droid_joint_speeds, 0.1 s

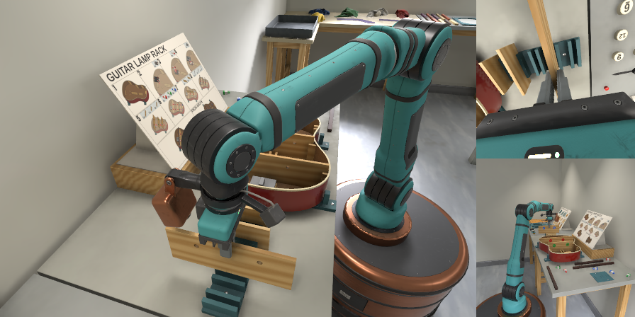R joints -39 17 80 0 83 57, 661 478 116, 0 0 -100, 31 95 0, 7. Camera 635 788 549, 0 -80 -60, -100 1 -2

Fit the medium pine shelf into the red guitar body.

[0.08, -0.15, -0.12, 0.00, 0.27, -0.08, 1.00]
